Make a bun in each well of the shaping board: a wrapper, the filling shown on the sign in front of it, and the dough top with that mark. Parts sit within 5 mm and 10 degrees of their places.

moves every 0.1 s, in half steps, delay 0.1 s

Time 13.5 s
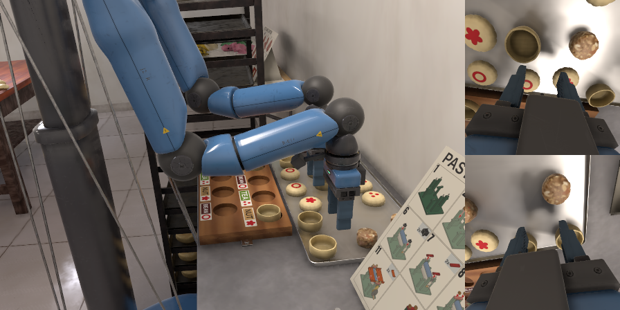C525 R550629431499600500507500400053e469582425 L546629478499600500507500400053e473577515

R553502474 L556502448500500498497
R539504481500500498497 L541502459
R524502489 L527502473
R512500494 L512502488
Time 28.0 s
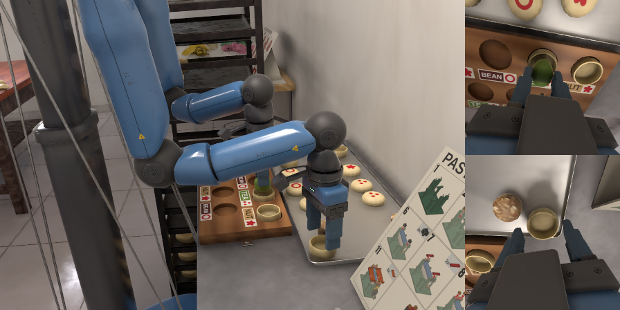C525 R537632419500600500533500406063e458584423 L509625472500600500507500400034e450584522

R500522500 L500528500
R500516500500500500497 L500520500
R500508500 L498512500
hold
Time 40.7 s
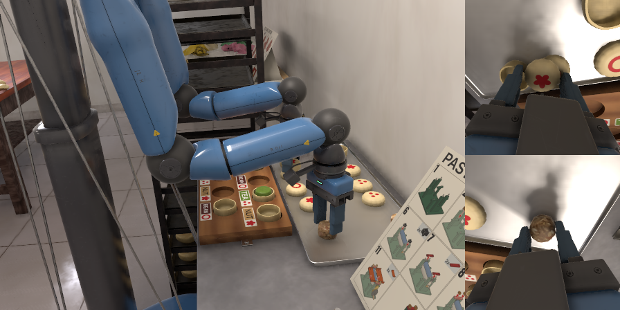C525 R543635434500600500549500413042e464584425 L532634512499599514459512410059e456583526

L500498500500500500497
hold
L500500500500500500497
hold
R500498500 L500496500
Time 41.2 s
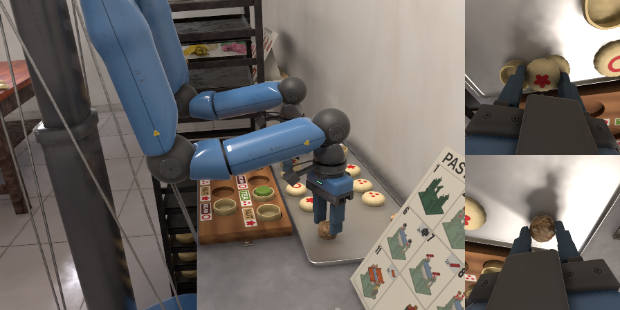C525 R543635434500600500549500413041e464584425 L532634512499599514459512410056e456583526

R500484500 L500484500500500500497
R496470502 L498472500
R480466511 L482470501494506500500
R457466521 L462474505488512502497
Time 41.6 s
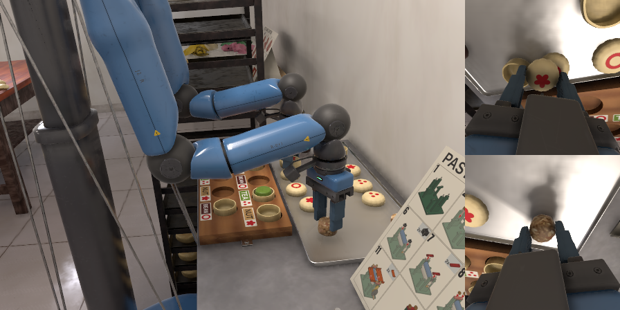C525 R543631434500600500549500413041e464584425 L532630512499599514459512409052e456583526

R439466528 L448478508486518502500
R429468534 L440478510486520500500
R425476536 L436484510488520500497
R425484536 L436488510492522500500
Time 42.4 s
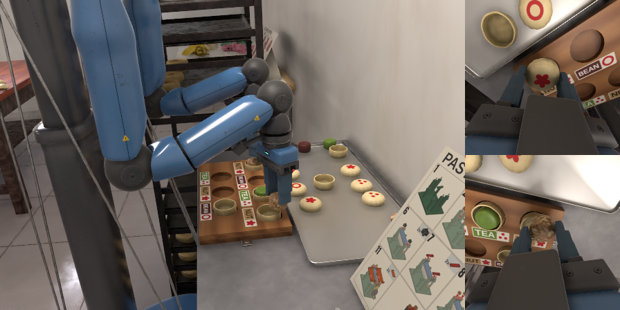C525 R515622447501600499549499413041e443585421 L508623516501600500436500423052e433585532

R486502508 L488500502500504500500
hold
R500500500
L502500500500500500497
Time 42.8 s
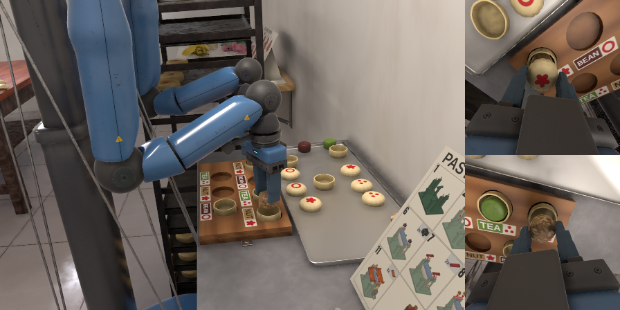C525 R511622450500600500549500413041e440585420 L505623517500600500433500426049e429584533

R500502500 L500502500
R500516500 L500514502
R500530500 L500528502
R500532500 L500530500
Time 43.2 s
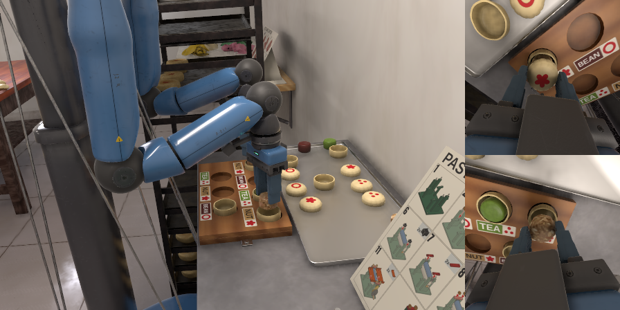C525 R511624450500600500549500413041e440585420 L505624517500600500433500426048e429584533

R502528500 L500524498
R502520500 L502518500
R500512500500500500509 L500512500500500500518
hold
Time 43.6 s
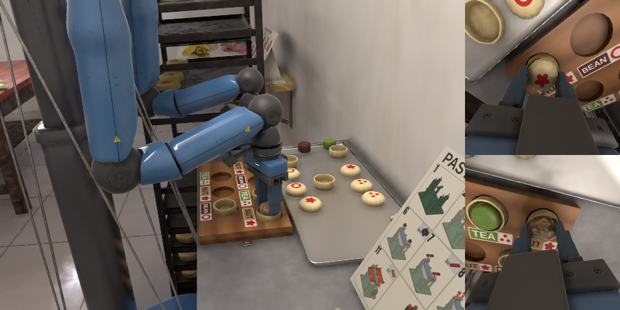C525 R511630450500600500549500413041e439584419 L505630517500600500433500426047e428584533

L500502500
hold
hold
hold
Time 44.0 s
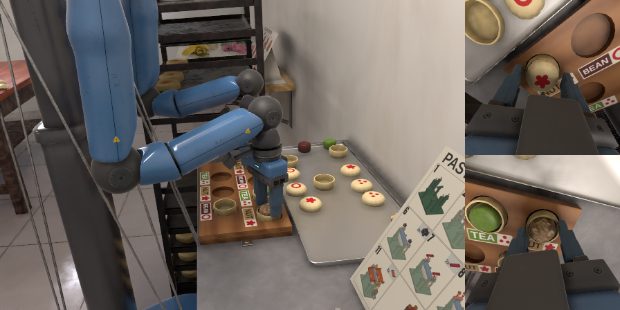C525 R511631450500600500549500413050e439584419 L505630517500600500433500426065e428584533

R498498500 L500496500
R498484500 L500480500
R504472498 L504464502
R532478489500506500500 L526468509500496500500
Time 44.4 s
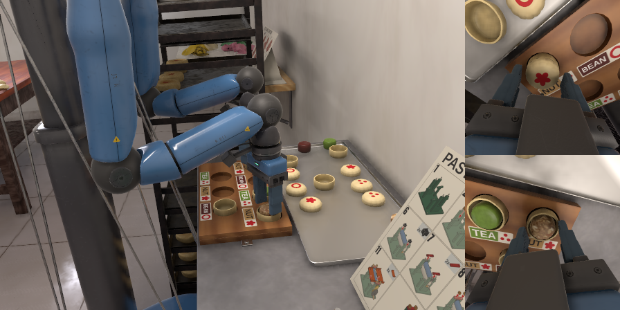C525 R511628450500600500549500413050e439584419 L505628517500600500433500426065e428584533

R563488478500512500500 L551478518500494500500
R583496471500514500500 L571490524500492502500
R593500467500516500500 L585496529500490502500
R597502465500516500500 L591500529500488500500
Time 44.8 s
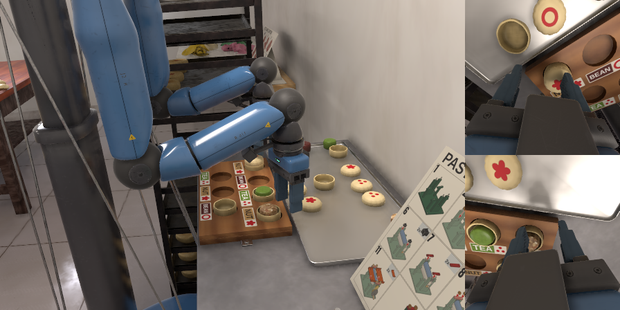C525 R525626444500600500541500409050e448585423 L517623521500600500437499423065e439585531

R597502465500516500500 L589504529502488498500
R595502465500516500500 L587506531502488498500
R595502465500516498500 L587508531500490500500
R595504465498516498500 L589510531500490500500
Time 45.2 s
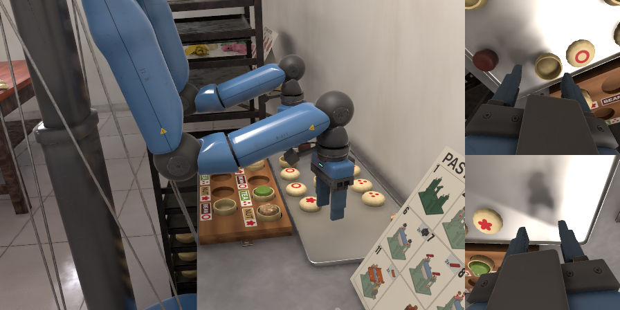C525 R547627437499600501529501404050e467583426 L537625528500600500444500417065e457583530

R597506465498516500500 L589510531500488498500
R597506467500516500500 L589510529500488498500
R593504467500516498500 L587512529500490498500
R585504469500516498500 L579510527500492498500
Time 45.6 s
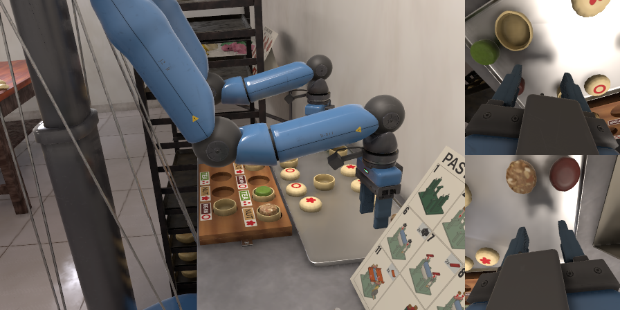C525 R568628429499600500517501402050e487576425 L557627534500600500451499413065e476578532

R577506472500514498500 L569510524502492500500
R557506480500510498500 L551508518502492500500
R536504487498506498500 L534506511
R518500495 L516502507500498498500
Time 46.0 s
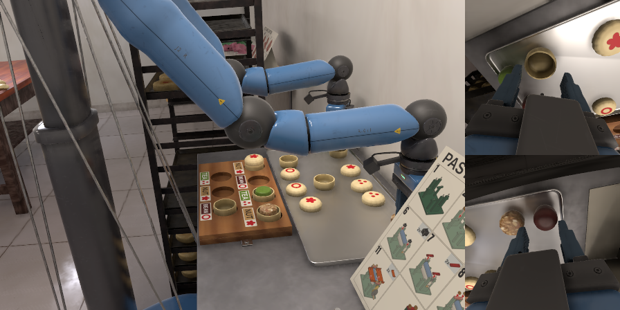C525 R583630423499600500508500400050e503567423 L571630539499600500456500410065e491570534

R504498498
hold
hold
R500508498500500500497 L500512498500500500497
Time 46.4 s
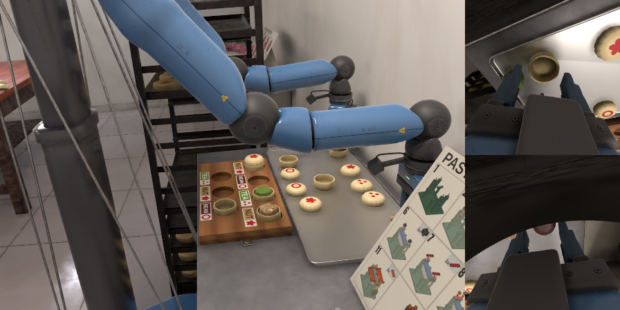C525 R584630423500600500508500400050e505565423 L572630540500600500457500410065e493568534

R500518496 L500526496
R502520496 L500526498
R500516498 L500520500
R500510500 L498514500
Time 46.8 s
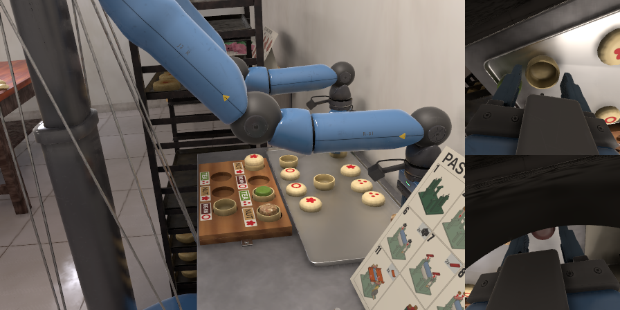C525 R585633422500600500508500400048e505565423 L572635539500600500457500410062e493568534

R498506500502500500497 L498508500500500500497
hold
L500500500
R500500500500500500497 L500500500500500498497
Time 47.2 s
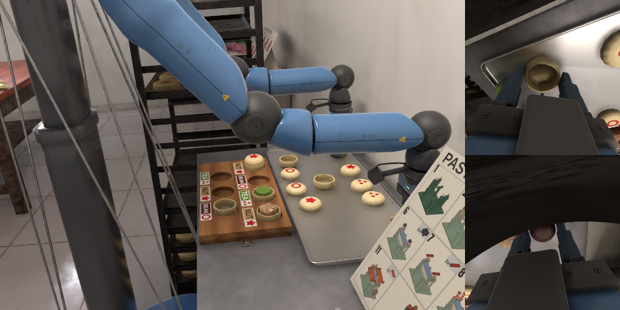C525 R585635422500600501508501400044e506564423 L572636539500600500457500410059e493568534

hold
R500500500498500500497 L500500500500500500497
hold
R500498500 L500498500
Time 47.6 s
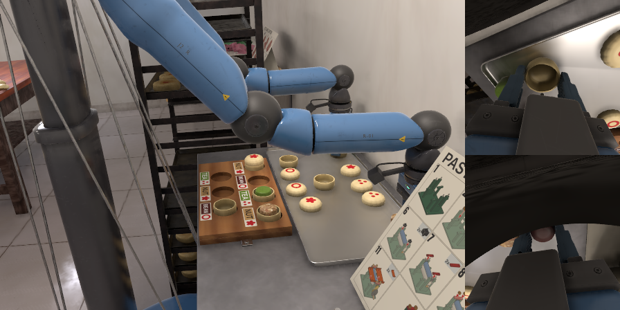C525 R585635422500600500508500400041e506564423 L572636539500600500457500410055e493568534

R500484500 L500484500500500500497
R496470502500500500497 L496468498
R470462511 L472462489
R439462520 L447462480500500500497
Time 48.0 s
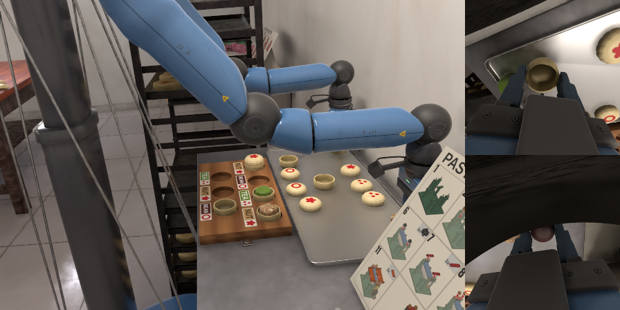C525 R584630422500600500508500400039e505565423 L572632539500600500457500410053e492569534

R415466529 L425464472
R403470535 L411470465
R395480537 L403478463500500502497
R395488539 L403482461
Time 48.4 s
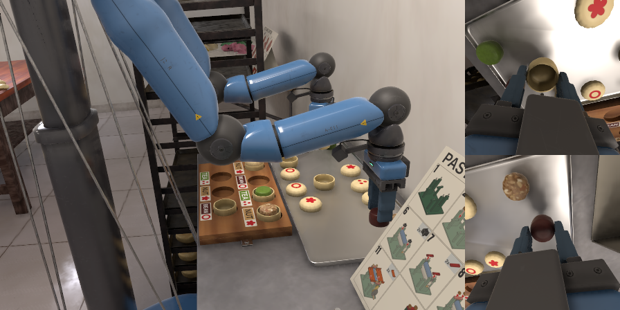C525 R565623429500600500507500400039e489575425 L555625532501600500457501410051e478577532

R395492539 L403484461
R395492539 L403484461
R395492539 L401484461498500500497
R395492537 L401484461
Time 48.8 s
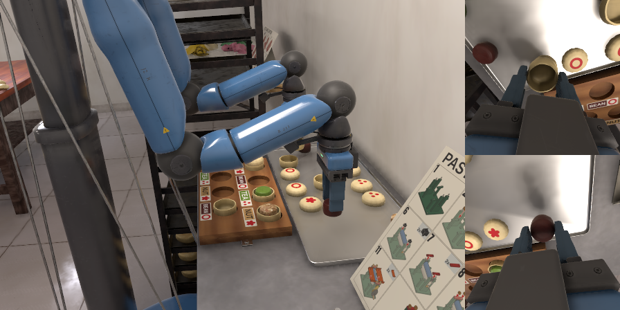C525 R543621437500600500508500400039e468583426 L534621524500600500457501410049e459583530

R393494539 L401490461
R393496539 L401498461
R395498537 L401500461
R397500537 L401502461500500502497
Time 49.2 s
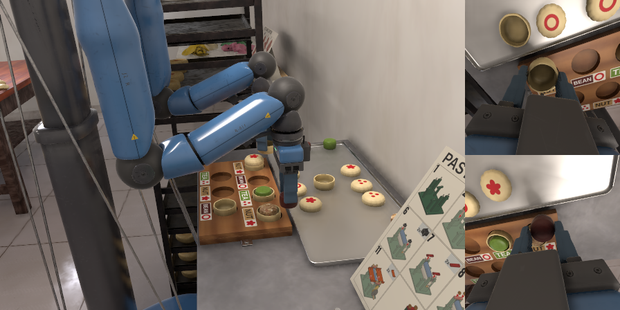C525 R520620446500600499508499400039e449585424 L512619516501600500457500410048e439585531

R397502539 L403502461
R397504539 L405504463
R403506535 L415518467
R415508531 L429532472
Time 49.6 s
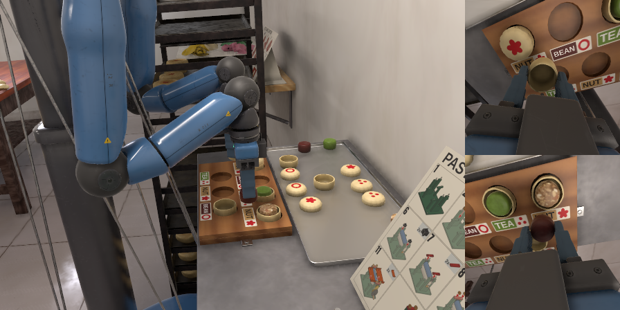C525 R497620454500600499508499400039e433583415 L491620507501600500457501410047e422583538

R437508524 L449532478
R458508515 L466522485
R480504507 L484512491
R494502504
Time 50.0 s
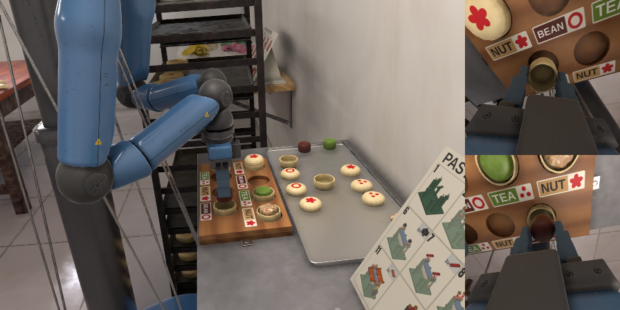C525 R485622458500600499508499400039e429581405 L481626503500600500457500410046e416580547

hold
R500500500502500500500
hold
hold
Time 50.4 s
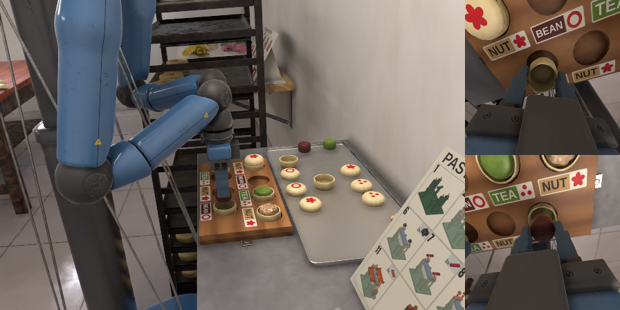C525 R485622459500600500507500400039e428581405 L481626503500600500457500410046e415580548

R500516500 L500514502
R500532500 L500530502
R500534500 L500532500
R500528500 L500526500
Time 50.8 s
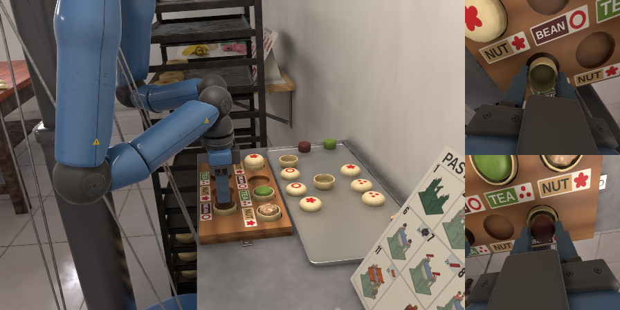C525 R485627459500600500507500400039e428581404 L480630504500600500457500410046e415580548

R500520500 L500518500
R500512500500500500526 L500512500500500500519
hold
hold
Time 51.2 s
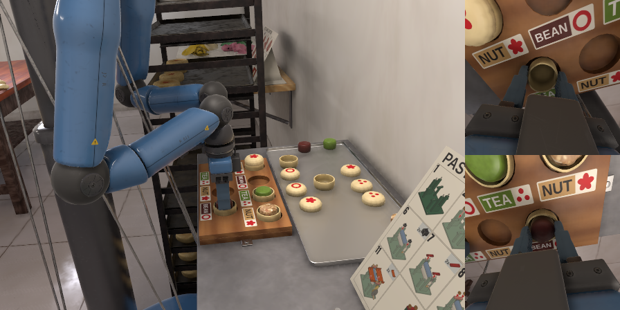C525 R485631459500600500507500400039e427580404 L481634503500600500457500410047e415580548

hold
R500500500 L500500500
hold
R500498500 L500498500
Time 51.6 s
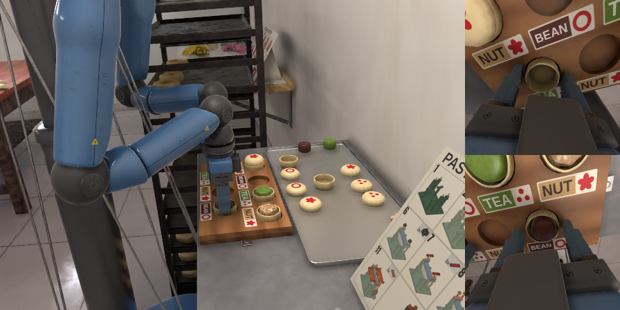C525 R485631459500600500507500400065e427580404 L481634503500600500457500410065e415580548

R500484500 L500484500
R504472504 L502468502500502500500
R524476515 L518458509500506500500
R545488525 L539456517500510500500
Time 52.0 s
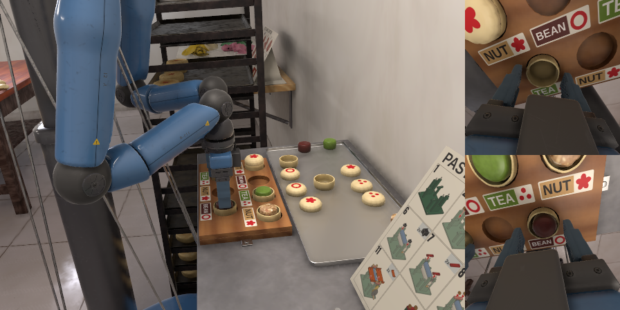C525 R486627459500600501507501400065e428581404 L481629504500600500456500410065e415580548

R563496534 L561468526500514500500
R573498540 L577482532500518500500
R575498542 L585492535500520500500
R575498542 L587498537502522500500
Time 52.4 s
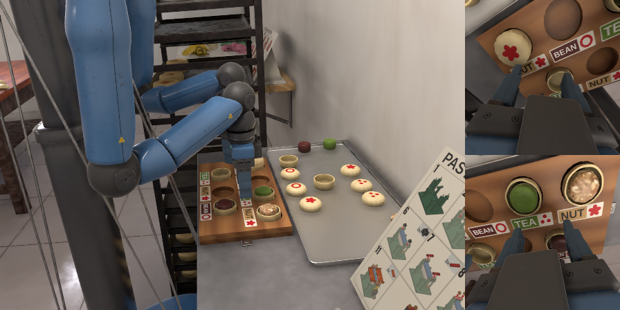C525 R500626467500600500507500400065e438584415 L495623510500600499445499416065e421583539

R573498542 L585500537502522500500
R573500542 L583500537502520500500
R573500542 L585500537500520498500
R571502540 L583504535500520498500
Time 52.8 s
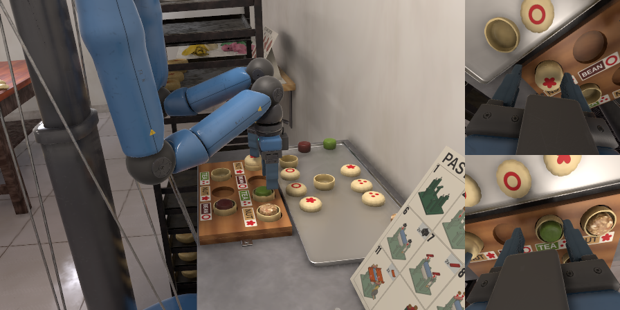C525 R516626476500600500507500400065e453585427 L514623518499600500433499426065e437585531

R565506536 L573514530500518498500
R557512532 L557526526502516500500
R539516523 L539528517502510500500
R522516513 L524524509500506498500
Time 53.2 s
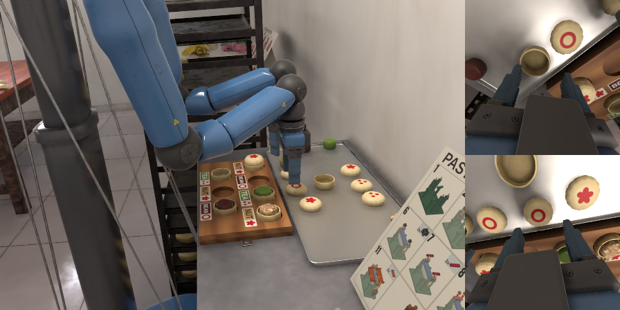C525 R530628484499600500507500400065e466582436 L529627524499600500424499436065e450584530

R510508506 L510512504
hold
hold
hold
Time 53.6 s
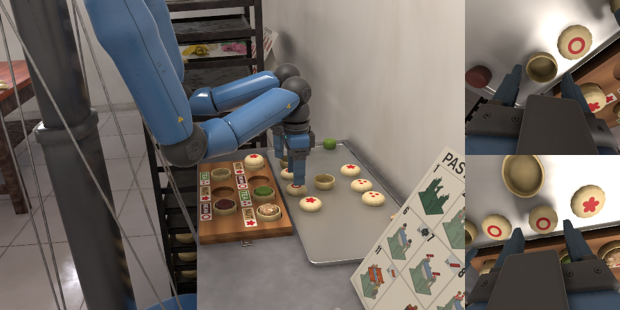C525 R532630485500600500507500400065e468581438 L531630525500600500422500437065e453584530

R500520498500500500497 L502514500500500500497
R500536498 L502526500
R500538498 L500526500
R500532498 L500522500500500500497
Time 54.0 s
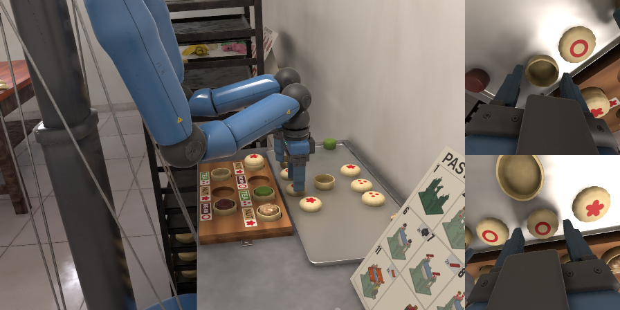C525 R532635485500600500507500400065e468582438 L532633525500600500422500437062e452584530

R500522498500500500497 L500514500
R500514500 L500508500
hold
hold
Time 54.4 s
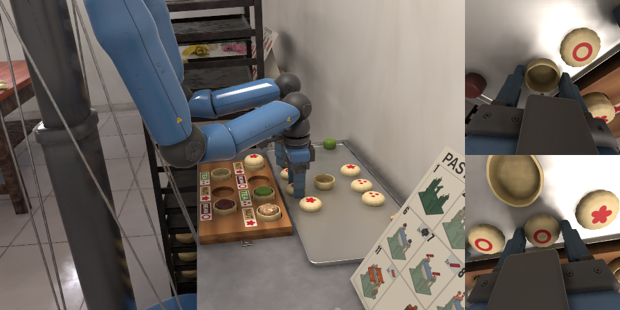C525 R532639485500600500507500400060e468582438 L532636525500600500422500437059e452584530

R500500500500500498497 L500500500500500500497
hold
R498498500500500500497 L498500500500500500497
hold
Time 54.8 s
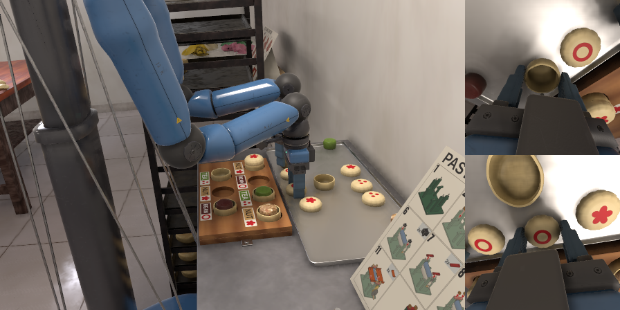C525 R532639485500600500507500400055e467582437 L532637525500600500422500437056e452584530

R500500500500500500497
L500500500500500500497
hold
R500498500500500500497
L500500500500500500497
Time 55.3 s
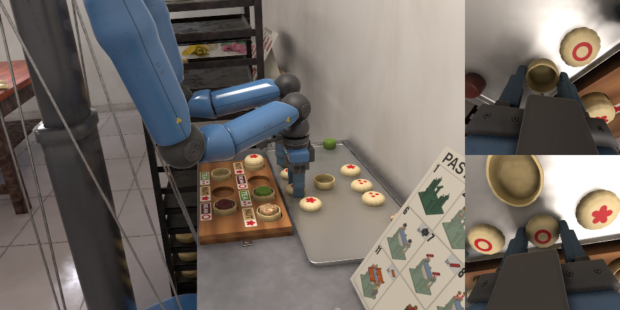C525 R532639485500600500507500400052e467582437 L531636525500600500422500437053e452584530

hold
R500500500500500500497
L500500500500500500497
hold
R500500500500500500497
hold
L500500500500500500497
hold
R500500500500500500497
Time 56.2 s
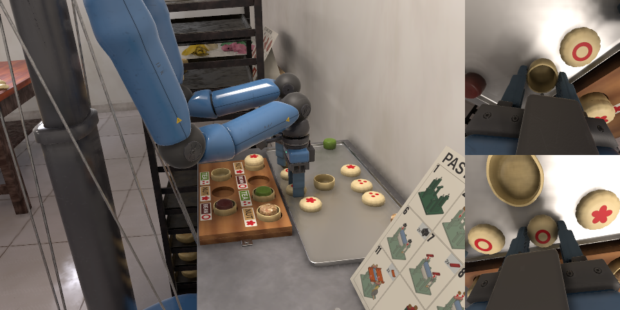C525 R532639485500600500507500400048e467582438 L531636525500600500422500437049e452584530

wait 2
R500498500 L500496500500500500497
R500484500 L500484500
R496466500 L498470498
R482448491 L490458488
